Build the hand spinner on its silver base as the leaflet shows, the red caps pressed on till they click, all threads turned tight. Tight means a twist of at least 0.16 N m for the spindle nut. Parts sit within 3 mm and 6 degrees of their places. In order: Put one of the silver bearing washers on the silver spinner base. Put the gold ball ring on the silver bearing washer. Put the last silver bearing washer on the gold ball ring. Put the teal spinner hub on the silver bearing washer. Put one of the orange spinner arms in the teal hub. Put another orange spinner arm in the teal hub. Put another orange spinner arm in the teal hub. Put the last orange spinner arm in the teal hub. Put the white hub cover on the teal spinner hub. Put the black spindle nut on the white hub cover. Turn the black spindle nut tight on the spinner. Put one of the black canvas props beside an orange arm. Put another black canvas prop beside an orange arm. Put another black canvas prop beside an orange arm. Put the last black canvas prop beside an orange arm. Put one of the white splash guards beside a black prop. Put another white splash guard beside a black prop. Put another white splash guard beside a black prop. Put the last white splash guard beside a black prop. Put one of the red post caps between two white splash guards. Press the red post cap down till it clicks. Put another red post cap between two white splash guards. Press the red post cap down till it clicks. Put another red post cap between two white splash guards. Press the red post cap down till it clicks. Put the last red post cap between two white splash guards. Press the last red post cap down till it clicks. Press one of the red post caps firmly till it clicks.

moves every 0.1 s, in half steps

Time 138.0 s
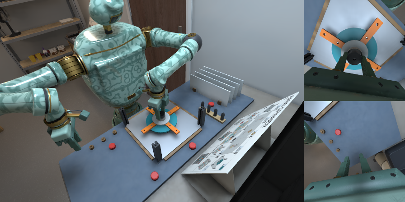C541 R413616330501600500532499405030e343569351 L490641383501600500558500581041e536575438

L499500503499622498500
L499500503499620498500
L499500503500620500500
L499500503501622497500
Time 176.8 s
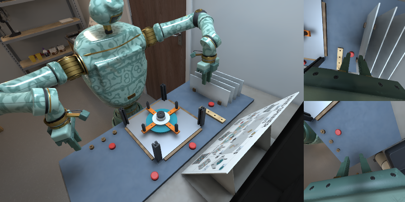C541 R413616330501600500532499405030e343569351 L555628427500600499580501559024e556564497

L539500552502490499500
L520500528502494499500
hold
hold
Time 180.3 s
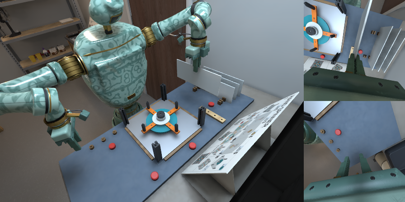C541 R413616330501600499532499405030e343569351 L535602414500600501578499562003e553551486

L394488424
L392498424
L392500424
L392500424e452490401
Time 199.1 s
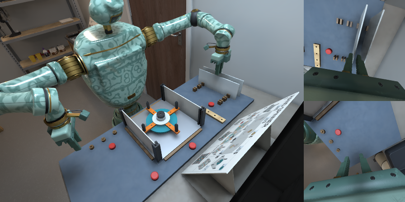C541 R413616330501600499532499405030e343569351 L575629445499600500578500562012e554567514

L499510498
L497516499
L498522501
L498528501
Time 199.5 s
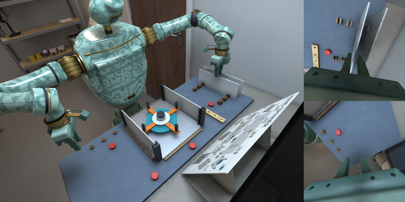C541 R413616330501600499532499405030e343569351 L575632444500600501578499562018e554568513

L500530500
L498526501
L498518501
hold
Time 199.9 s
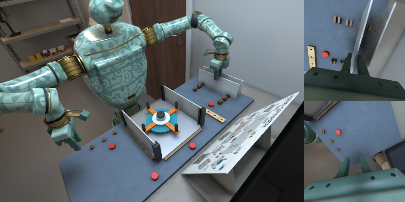C541 R413616330501600500532499405030e343569351 L575638444500600501578499562018e555570512

L500502500
hold
hold
L500498500500500500482
hold
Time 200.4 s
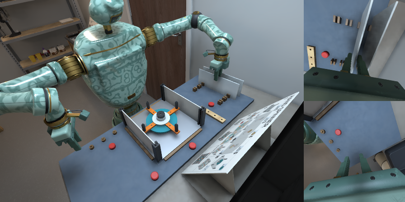C541 R413616330501600500532499405030e343569351 L575638444500600501578499562004e555570512

hold
hold
L498496501
L498484501
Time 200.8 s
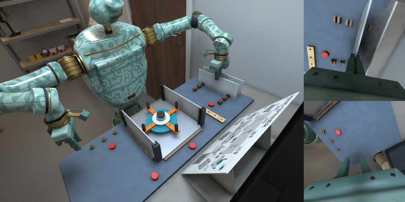C541 R413616330501600500532499405030e343569351 L575638444500600501578499562003e555570512

L498466501
L498438501
L493416499498504501500
L471402492500512500500
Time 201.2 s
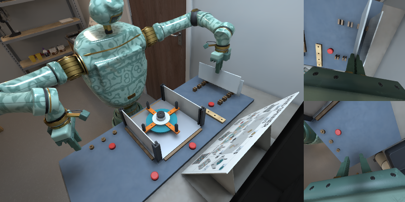C541 R413616330501600500532499405030e343569351 L574624444500600500580500561003e554567513

L443402483500524500500
L411402472500536500500e492450484
L390410465500546500500
L380434463502550499500
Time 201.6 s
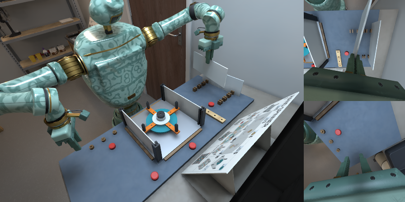C541 R413616330501600499532499405030e343569351 L555604438501600500593499537003e552557511

L380460463501550502500
L380482463501550502500
L380496463501550502500
L377500462500552500500
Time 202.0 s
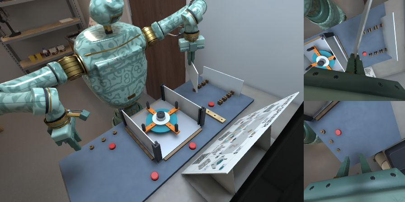C541 R413616330501600499532499405030e343569351 L530601430501600501600499501003e552550500

L377500462499552503500e489470423
L377500462499552503500
L377500462499550503500
L377502462501550502500
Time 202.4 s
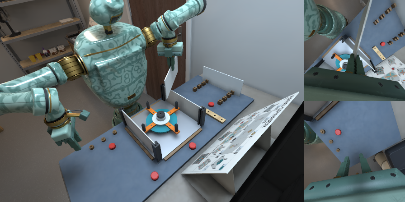C541 R413616330501600499532499405030e343569351 L505601421501600501594499465003e549544482

L377502462501550502500
L377500462499550503500
L378500464499550503500
L386500466499548503500
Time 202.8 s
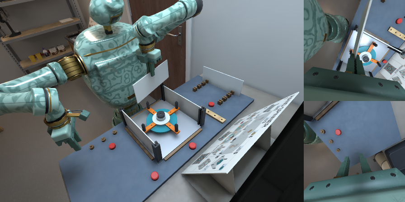C541 R413616330501600499532499405030e343569351 L480601413501600501575500434003e539540459

L401502470499542503500
L432508479499528503500
L462514490498514501500
L483518497500506500500
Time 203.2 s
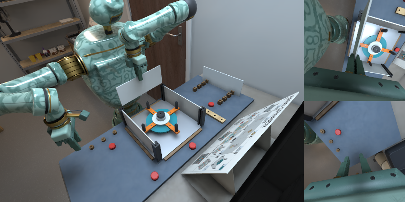C541 R413616330501600499532499405030e343569351 L468603410501600500563500422003e530540447

L495518498
L498512501
hold
L501500502
L500500500
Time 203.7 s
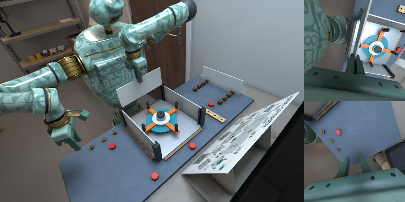C541 R413616330501600500532499405030e343569351 L468605410501600501562500422003e529541445

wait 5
L501498502
hold
hold
hold
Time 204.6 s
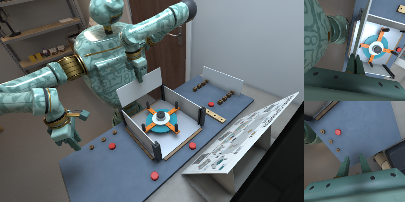C541 R413616330501600500532499405030e343569351 L468605409501600501562500422003e529541445

L501502502
L501504502501500502500
L501506502
L500506500
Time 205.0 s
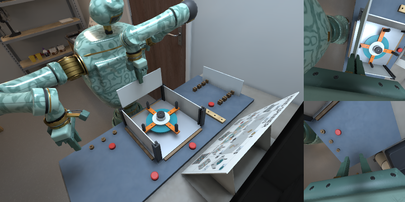C541 R413616330501600500532499405030e343569351 L468607410500600501562501422003e530542445

L500506500
L500506500
hold
L499502503
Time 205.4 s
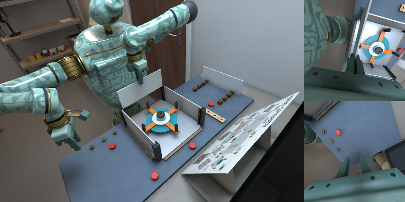C541 R413616330501600500532499405030e343569351 L469608409500600501562501422003e530543445

hold
hold
hold
L500512500
L500526500
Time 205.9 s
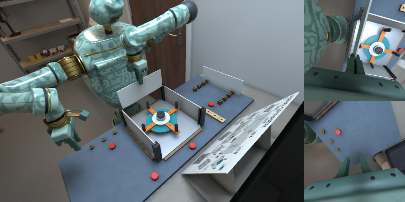C541 R413616330501600500532499405030e343569351 L468609409500600501562501422003e530543445

L501544502
L499556503
L499568503
L500572500
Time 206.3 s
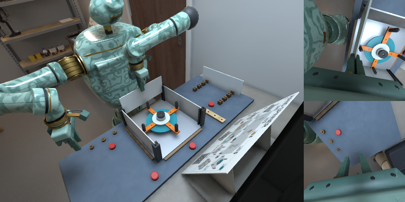C541 R413616330501600500532499405030e343569351 L468620410500600501562501422003e531549441

L500568500
L499558503
L499542503
L498524501
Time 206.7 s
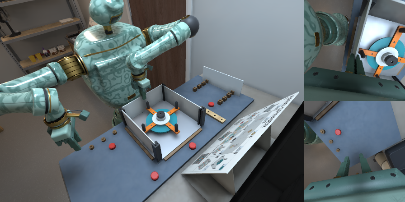C541 R413616330501600500532499405030e343569351 L468633410500600501562501422003e531557438

L500510500
hold
hold
hold
L498498501500500500512
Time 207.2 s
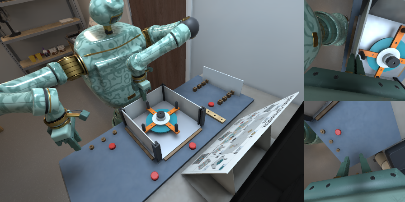C541 R413616330501600500532499405030e343569351 L468635410500600501562501422003e531558437

hold
hold
hold
L501492502
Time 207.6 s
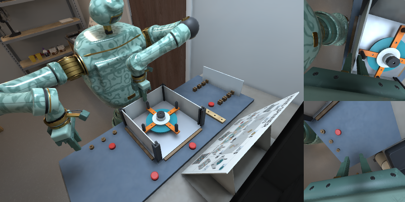C541 R413616330501600500532499405030e343569351 L468635410500600501562501422015e531557437

L501476502
L501462502
L501456502500498500500e500470513
L519466506500492500500e510470526
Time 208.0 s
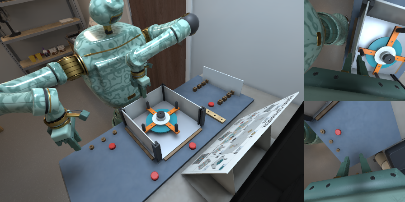C541 R413616330501600500532499405030e343569351 L468628410500600501563501422015e531553439

L546484518500482500500e531488541
L576496528500470500500
L602498535500460500500
L614500543502456499500
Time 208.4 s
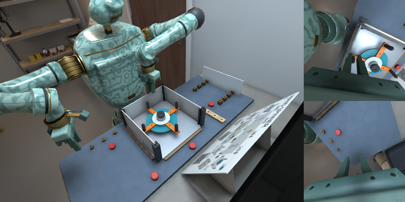C541 R413616330501600500532499405030e343569351 L483626415500600501577501436015e542552453

L619500544502454499500
L621500544501452497500
L621500544499452498500
L619498544499454498500
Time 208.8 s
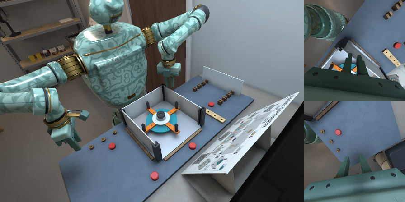C541 R413616330501600500532499405030e343569351 L508626424499600501594501466015e553555478

L621498544501454497500
L621498544501454497500
L621500544502452499500
L623500543502452499500e495518582
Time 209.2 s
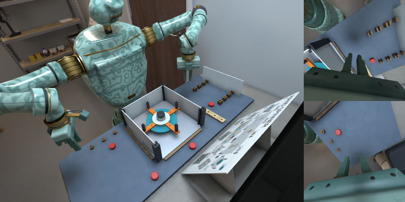C541 R413616330501600500532499405030e343569351 L533626433499600501600501499015e555561501

L623500543501452497500
L623498543501452497500
L621498544501452497500
L621498544501454497500
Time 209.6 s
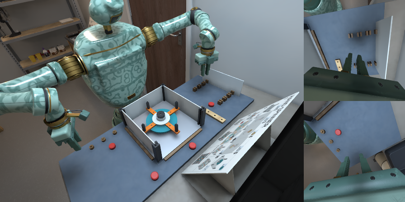C541 R413616330501600499532499405030e343569351 L558626442498600500594501533015e553565514

L620498542501454497500
L608500539501458497500
L584504531502468499500
L556508519502480499500
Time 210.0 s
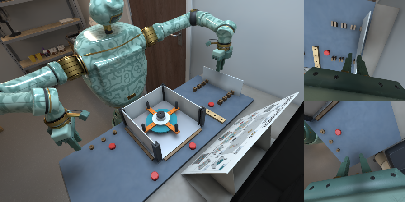C541 R413616330501600499532499405030e343569351 L580626450498600500581501559015e553567517

L528508507501490497500
L507506501
L501504502
L501502502
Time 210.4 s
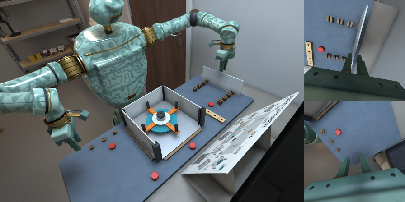C541 R413616330501600500532499405030e343569351 L583628451499600501578500562015e553568517

hold
hold
hold
hold
L500504500
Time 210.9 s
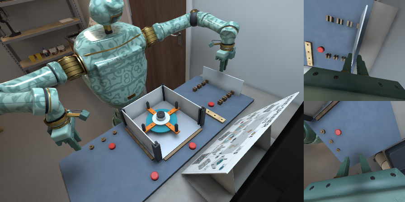C541 R413616330501600499532499405030e343569351 L583628451499600501578500562015e553568517

L500510500
L500520500
L500526500
L498530501
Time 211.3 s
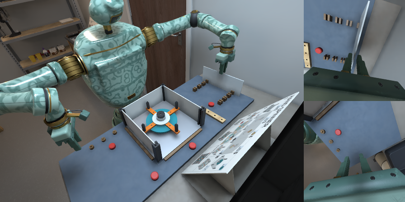C541 R413616330501600499532499405030e343569351 L584633451499600501578500562015e553569516

L498530501
L498526501
L500518500
L500510500
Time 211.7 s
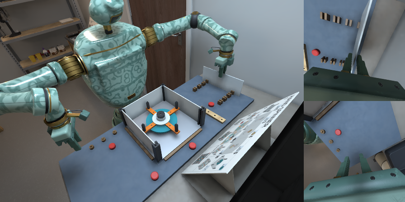C541 R413616330501600499532499405030e343569351 L583638451499600501578500562015e554571516

hold
hold
hold
L499498503500500500485
hold
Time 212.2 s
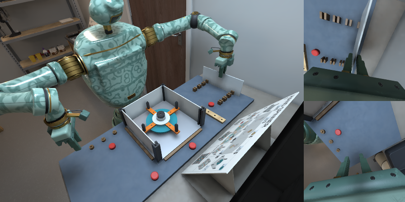C541 R413616330501600500532499405030e343569351 L583638451499600501578500562003e554571516

hold
hold
L500490500
L500474500
L499448498
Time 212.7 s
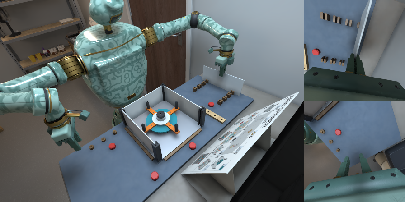C541 R413616330501600500532499405030e343569351 L584636451499600501578500562003e554570516

L496420497500502500500
L485402483500510500500
L467398458500520500500
L447400432502532499500
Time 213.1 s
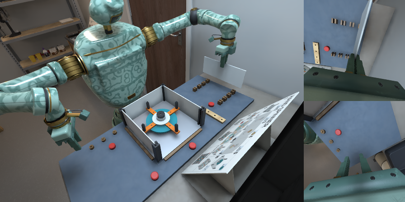C541 R413616331501600499532499405030e343569351 L580618447499600500582500557003e553564514

L430404411502542499500
L423424400500548500500
L419454397498548501500
L419482397498548501500e493468412
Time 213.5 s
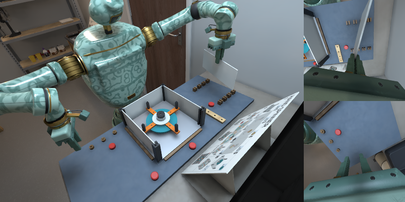C541 R413616330501600499532499405030e343569351 L565602427500600501596499527003e553553498

L419494397498550501500e488470406
L419498397500550500500e483478401
L421500396500548500500
L421502396498548501500
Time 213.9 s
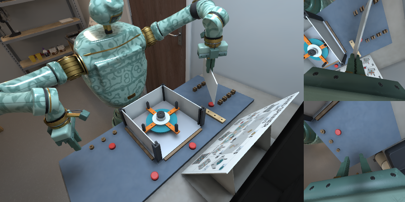C541 R413616330501600499532499405030e343569351 L549601405501600502600500492003e550548476

L421502396498550501500
L419500397498550501500
L419500397498548501500
L421500396498548501500
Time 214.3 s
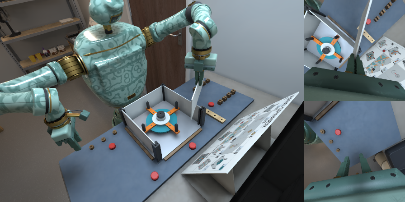C541 R413616330501600499532499405030e343569351 L532601383500600502590500457003e540547454

L421502396498550501500
L423500400498548501500
L428500406497544499500
L444502425497534499500
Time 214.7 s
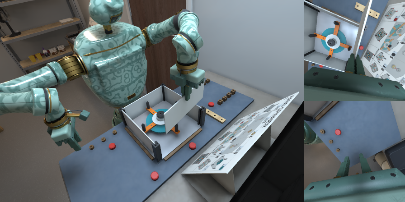C541 R413616330501600499532499405030e343569351 L516601362500600502570501429003e522550433

L467510454497522499500
L487516477498512501500
L498520492
L502516499
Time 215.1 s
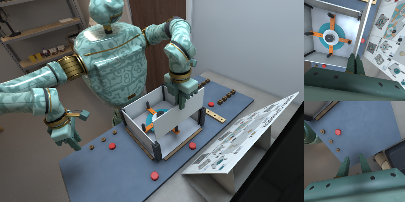C541 R413616330501600499532499405030e343569351 L511604355500600501562500421003e515553427

L501508502
L501502502
hold
hold
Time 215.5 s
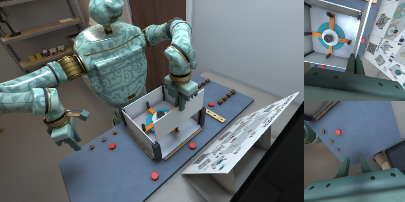C541 R413616330501600500532499405030e343569351 L511606355500600501562500421003e516554427

hold
L501502502
L499508503
L499510503
L499508503
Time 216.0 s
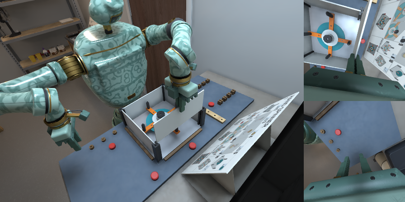C541 R413616330501600500532499405030e343569351 L511607355500600501562500421003e516555428

L501506502
L500506500
hold
L498502501
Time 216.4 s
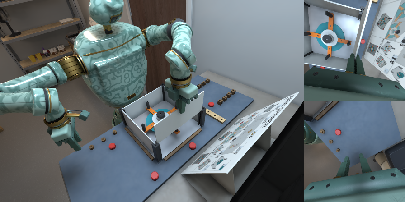C541 R413616330501600500532499405030e343569351 L511609355500600501562500422003e517555427

hold
hold
hold
L499510503
L499524503
